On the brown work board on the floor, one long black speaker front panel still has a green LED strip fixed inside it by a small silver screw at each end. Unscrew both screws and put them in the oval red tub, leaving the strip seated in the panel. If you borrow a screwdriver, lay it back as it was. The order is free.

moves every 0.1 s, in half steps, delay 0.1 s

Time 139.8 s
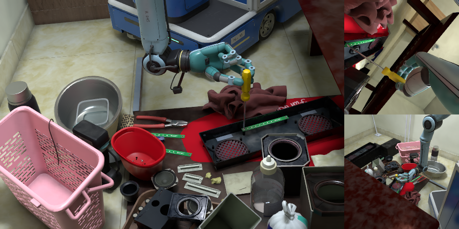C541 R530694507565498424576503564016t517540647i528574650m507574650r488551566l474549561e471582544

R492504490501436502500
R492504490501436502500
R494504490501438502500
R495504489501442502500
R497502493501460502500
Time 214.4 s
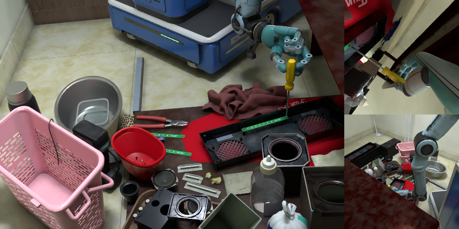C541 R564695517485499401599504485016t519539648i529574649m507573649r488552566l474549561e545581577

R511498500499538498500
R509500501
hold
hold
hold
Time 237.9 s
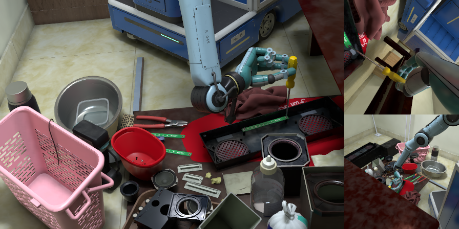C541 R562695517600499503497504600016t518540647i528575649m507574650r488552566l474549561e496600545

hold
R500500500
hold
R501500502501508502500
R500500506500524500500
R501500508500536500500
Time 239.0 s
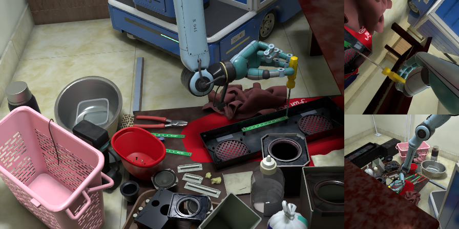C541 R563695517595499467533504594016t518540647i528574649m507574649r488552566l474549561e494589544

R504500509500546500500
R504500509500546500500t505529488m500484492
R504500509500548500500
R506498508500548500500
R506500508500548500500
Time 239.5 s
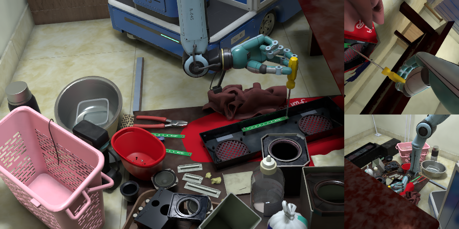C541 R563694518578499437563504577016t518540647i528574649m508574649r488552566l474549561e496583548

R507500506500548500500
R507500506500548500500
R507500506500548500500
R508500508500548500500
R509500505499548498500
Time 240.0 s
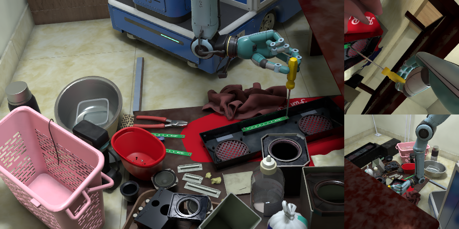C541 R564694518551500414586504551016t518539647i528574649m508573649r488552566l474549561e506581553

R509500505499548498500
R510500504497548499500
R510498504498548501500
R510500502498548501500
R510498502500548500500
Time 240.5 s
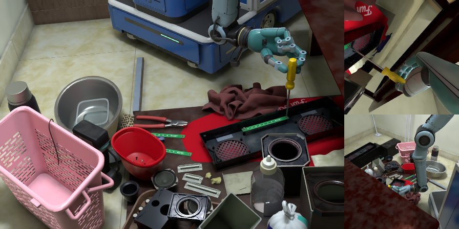C541 R564694518518499402598504518016t518539647i528574649m508573649r488552566l474549561e524581563

R512500502499548498500
R512500502499550498500
R512500502497550499500
R512498502500550500500
R513498499500548500500
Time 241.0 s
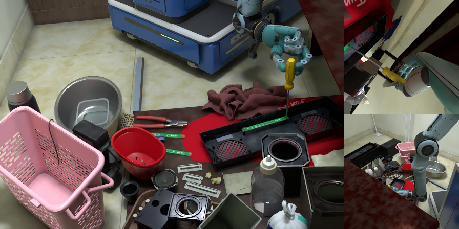C541 R564694517483499402598504483016t518539647i528574649m508573649r488552566l474549561e544581577

R513498499500540500500
R509500501
hold
R504500500499504498500
hold
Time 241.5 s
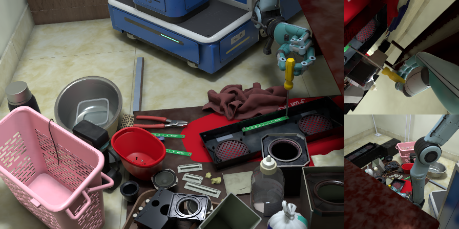C541 R564694518463499407593504463016t518539647i528574649m508573649r488552566l474549561e554581585

hold
hold
hold
R500504500
R500506500500496500500
R496506500500480500500
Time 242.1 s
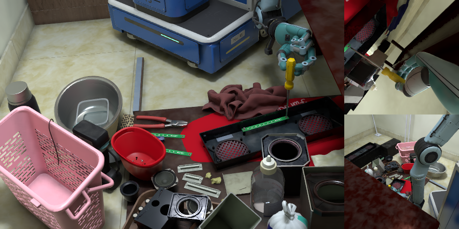C541 R565694518462499407592503462016t518539647i528574649m508573649r488552566l474549561e554581586

R490506502501460502500
R484506504501446502500
R485506506500440500500
R484506504502440499500
R484506504502438499500
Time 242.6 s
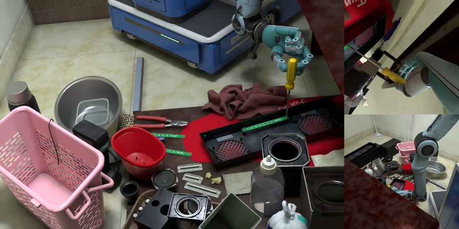C541 R565695517493499400600504493016t517539647i528574649m508573649r488552566l474549561e543581576

R484506503500438500500
R484506503500436500500
R483504501500436500500
R484504498502436499500
R483504496503436501500
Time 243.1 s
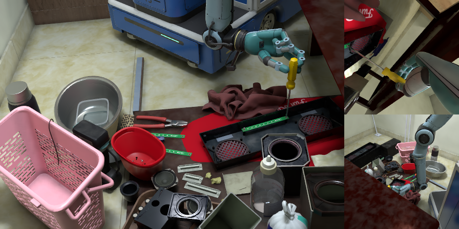C541 R564695518541498409591503541016t517540647i528574649m508574649r488552566l474549561e513582557

R485504495501436502500t507531488
R487504495501436502500
R487504495500436500500
R488504492501438502500
R490504491501438502500
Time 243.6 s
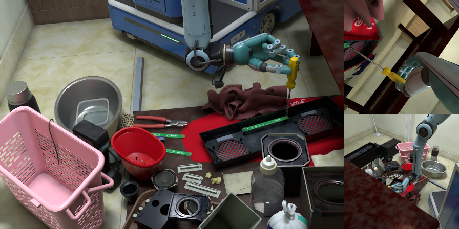C541 R563695518574498433567503574016t518540647i528574649m508574649r488552566l474549561e499582550

R491504489501438502500
R492506490501436502500
R494504490501438502500
R495504489501438502500
R495506489501438502500
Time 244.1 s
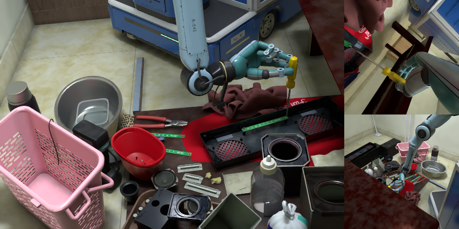C541 R563694517596498473528504596016t518540647i528574649m508574649r488552566l474549561e494589545

R498506490501442502500
R498502494501460502500
R500500500
R499500503500496500500
R499500503500500500500
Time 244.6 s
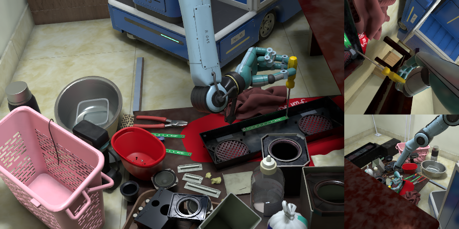C541 R562694517600499503497503600016t518539647i528574649m508573649r488552566l474549561e496600545

hold
R501502502
R501502502i498485495
R501502502500502500500
R500500504500516500500
R501500508500530500500
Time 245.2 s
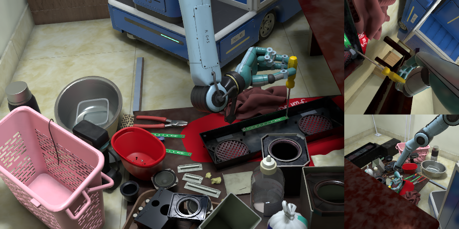C541 R563694517600499502498504600016t518539647i528574649m508573649r488552566l474549561e496599545

R502500510500542500500
R500500511500546500500
R500500511501546502500
R500500511501546502500
R502500510500546500500
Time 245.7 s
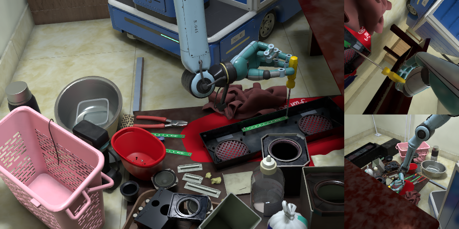C541 R563694517596499471529504596016t518539647i528574649m508573649r488552566l474549561e494589544

R504500509500546500500
R504500509500546500500
R504500509500548500500
R504500509500548500500
R506500508500546500500
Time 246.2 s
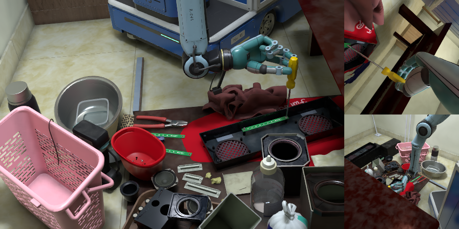C541 R563694518579499439561504579016t519539648i528574649m508573649r488552566l474549561e496583547

R508498508500546500500
R508500508499548498500
R508500508499548498500
R507500506499548498500
R509498505500546500500
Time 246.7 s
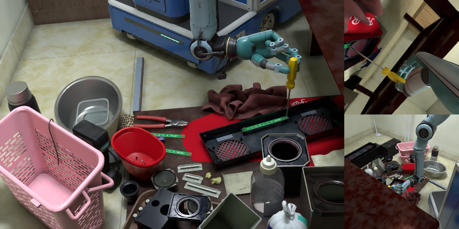C541 R564694518554499416584504554016t518539648i528574649m508573649r488552566l474549561e505581553

R509498505500548500500
R510500504499548498500
R510500504499548498500
R510498502497548499500
R510498502498548501500
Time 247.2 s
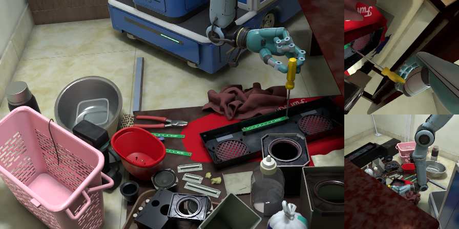C541 R564694518521500402598504521016t519539648i528574649m508573649r488552566l474549561e522580562

R512498502500548500500
R512500502499548498500
R512500502499548498500t504531487i498485495m498485494
R512498502497550499500
R513498501500550500500
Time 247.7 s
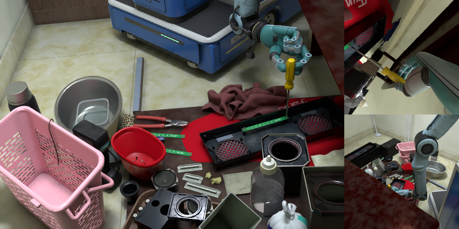C541 R564694517487499401599504487016t519539648i528574649m508573649r488552566l474549561e542580575

R514498498500546500500
R511498500499532498500
hold
hold
R504498500500502500500
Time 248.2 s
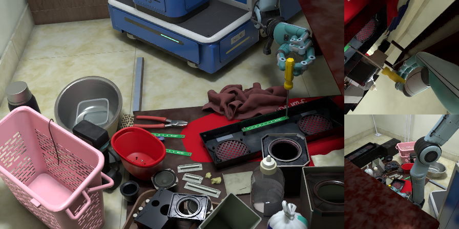C541 R564694518463499407593504463016t518539647i528574649m507573649r488552566l474549561e554581585

hold
hold
hold
R502504499
R499506498499496498500
R496506500500480500500
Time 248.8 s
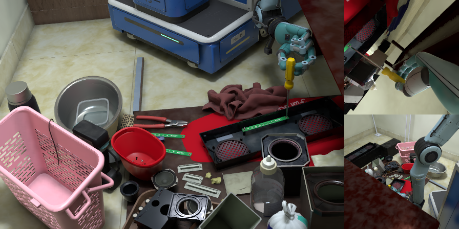C541 R565694518462499407592504462016t518539647i528574649m507573649r488552566l474549561e554581585

R490506502500460500500
R487506505500446500500
R485504506500440500500
R484504504502438499500
R484504503502438499500
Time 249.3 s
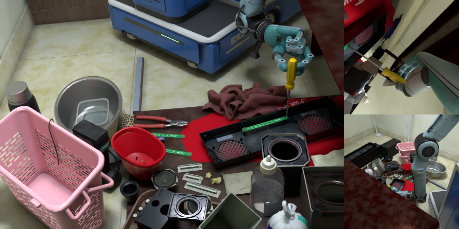C541 R565695517488498401599504488016t517540647i528574649m507574649r488552566l474549561e543581576

R484504503502438499500
R483504501500438500500
R485504500500438500500
R484504498500438500500
R486504497500436500500
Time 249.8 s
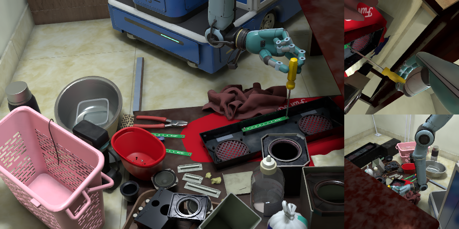C541 R564695518533498405595503532016t517540647i528574649m507574650r488552566l474549561e518581560

R485504495502436499500
R487504495503436501500
R487504495501436502500
R488504492501438502500
R488504492501438502500
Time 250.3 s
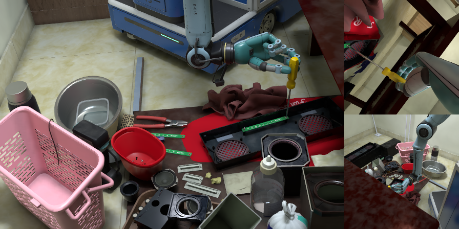C541 R564695518571498430570503571016t517540647i528574650m507574650r488552566l474549561e499582550

R489504489501438502500
R492504490501436502500
R494504490501438502500
R495504489501438502500
R497504488501438502500
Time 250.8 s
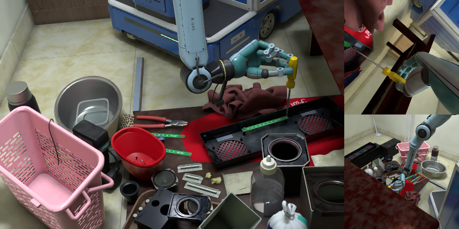C541 R563694517595498468532504595016t517540647i528575650m507574650r488552566l474549561e494589545

R498504490501442502500t506529488i498483494m499484492
R498502494501460502500
R498500501
R499498503
R501500502500500500500
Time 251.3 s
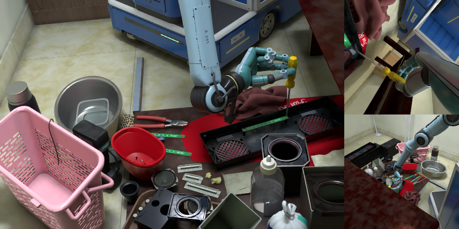C541 R562694517600499503497503600016t518540647i529574650m506574650r488552566l474549561e496600545

R501500502
hold
hold
hold
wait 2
R501500502500510500500
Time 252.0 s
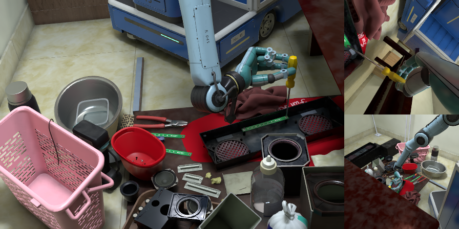C541 R562694517600499503497503600016t518540647i529574650m506574649r488552566l474549561e496599545

R500500506500524500500
R501500508500538500500
R499500509500544500500
R499500509501546502500
R500500511501546502500
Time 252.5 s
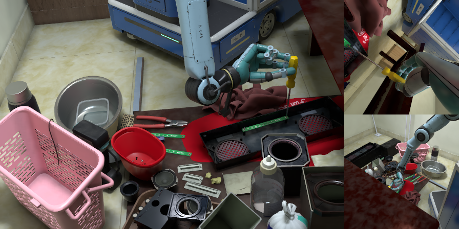C541 R563694517599498484516504599016t518540647i529574649m506574649r488552566l474549561e495593544

R502500510500546500500
R504500509500546500500
R504500509500548500500
R504500509500548500500
R504500509500548500500
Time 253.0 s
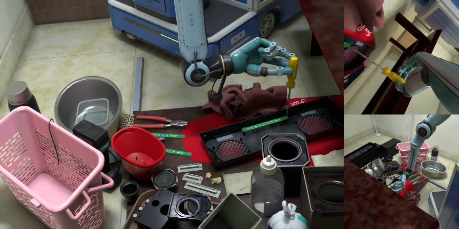C541 R563694517587499451549504587016t518539647i529574649m506573649r488552566l474549561e494584546

R505498507500546500500
R508500508500546500500
R507500506500548500500
R508500508500548500500
R507500506499548498500
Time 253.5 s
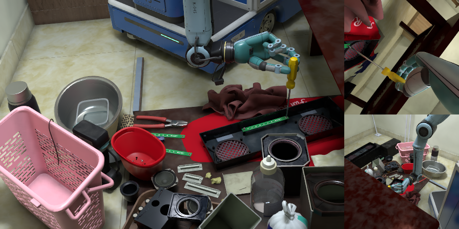C541 R564694518565499424576504565016t518539647i529574649m506573649r488552566l474549561e501581551

R507500506499548498500
R509498505499548498500
R509498505498548501500
R510500504498548501500
R510500502498548501500
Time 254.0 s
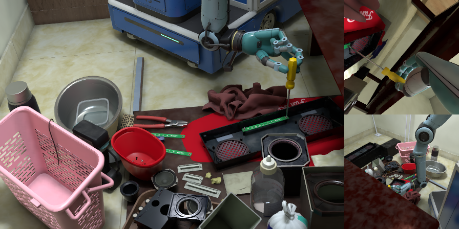C541 R564694518534500406594503534016t518539647i529574649m506573649r488552566l474549561e517580559

R512500502499548498500
R510498504499548498500
R512498503499548498500
R512500502500548500500
R513500501500548500500
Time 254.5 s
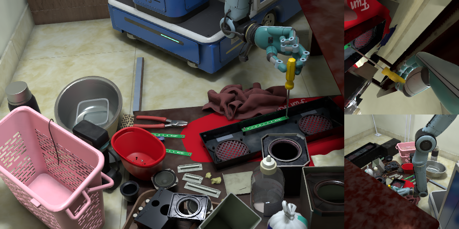C541 R564694517500499400600503500016t518539647i529574649m506573649r488552566l474549561e537581571

R513498499500548500500i496483494
R513498499499548498500
R511500500499540498500
hold
hold
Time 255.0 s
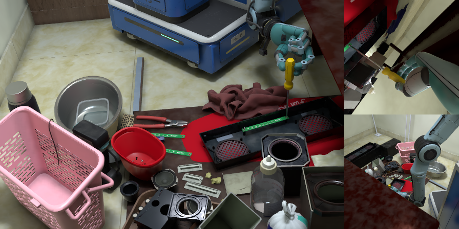C541 R564694517466499406594504466016t518539647i528574649m506573649r488552566l474549561e552581584

R504498500
hold
hold
R502502499
R502506499
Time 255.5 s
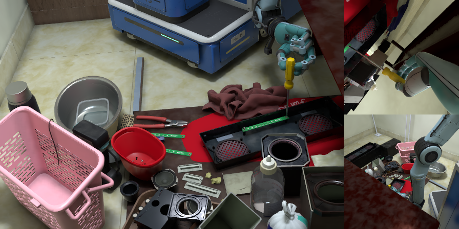C541 R565694518462499407592503462016t518539647i528574649m506573649r488552566l474549561e554581585

R498508501498488501500
R494506500498468501500
R486506504500452500500
R484506504502442499500
R484506504502438499500
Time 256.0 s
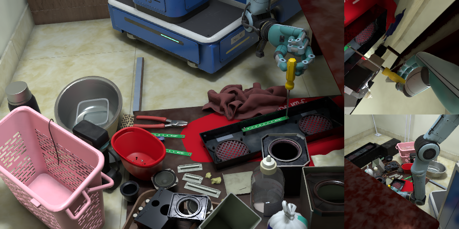C541 R565695517480499402598503480016t517539647i527574649m506573649r488552566l474549561e549582581

R484506504500438500500
R484504503500438500500
R484504503500438500500
R483504501502436499500
R485504500502436499500
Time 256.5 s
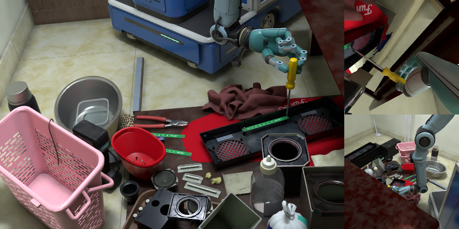C541 R564695518524498403597503524016t516540647i527574649m506574649r488552566l474549561e526582564

R484504498500436500500
R485504495500436500500
R486504493500436500500
R486504493501436502500
R488504492501436502500
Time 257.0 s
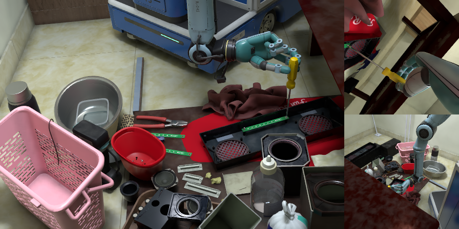C541 R564695518565498424576503565016t517540647i527574649m506574649r488552566l474549561e503582552

R488504492501436502500
R490504491501438502500
R492504490501438502500
R494504490501438502500
R495504489501438502500
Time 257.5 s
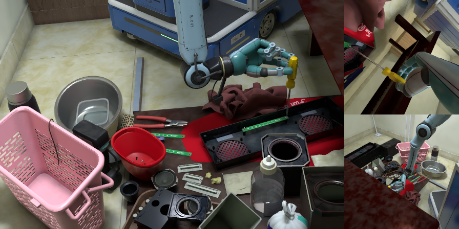C541 R563695517592498460540504592016t517540647i527574649m506574649r488552566l474549561e494586546

R495504489501438502500
R497504488501438502500
R497504493501452502500
R499500498
hold
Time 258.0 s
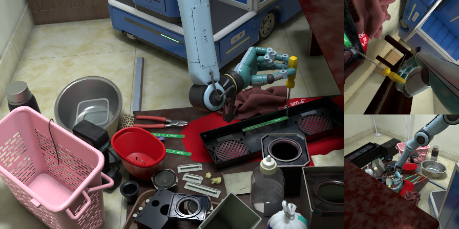C541 R562695517600499501499504600016t517540647i527574649m506574649r488552566l474549561e496598545

hold
R499500503500500500500
hold
hold
hold
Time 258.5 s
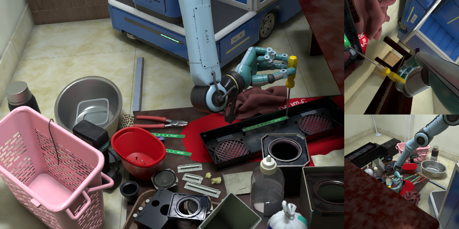C541 R562694517600499503497504600016t517540647i528574649m506574649r488552566l474549561e496599545

Rt505529489m501485493
R501500502500512500500
R502500506500528500500
R501500508500540500500
R500500511500546500500
R500500511500546500500
